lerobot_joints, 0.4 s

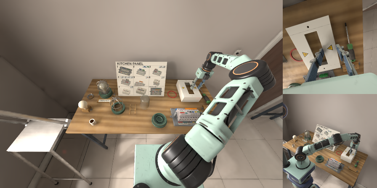R joints 52 63 43 61 -41 69 -12, 575 -345 86, 0 -1 -100, 0 -100 1, 51. Torso joints 415. Base. Head 0 50. Camera -3 135 687, 64 0 -77, 0 -100 0
{"j1.pos": 52.0, "j2.pos": 63.4, "j3.pos": 42.6, "j4.pos": 61.4, "j5.pos": -41.3, "j6.pos": 68.8, "j7.pos": -12.0, "grip.pos": 37, "t1.pos": 415.2, "forward.pos": 0.0, "left.pos": 0.0, "turn_left.pos": 0.0, "pan.pos": 0.0, "tilt.pos": 50.3}

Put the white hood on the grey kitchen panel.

{"j1.pos": 52.6, "j2.pos": 61.3, "j3.pos": 43.2, "j4.pos": 62.1, "j5.pos": -40.4, "j6.pos": 69.9, "j7.pos": -13.0, "grip.pos": 31, "t1.pos": 415.3, "forward.pos": 0.1, "left.pos": 0.2, "turn_left.pos": 0.0, "pan.pos": 0.0, "tilt.pos": 50.3}
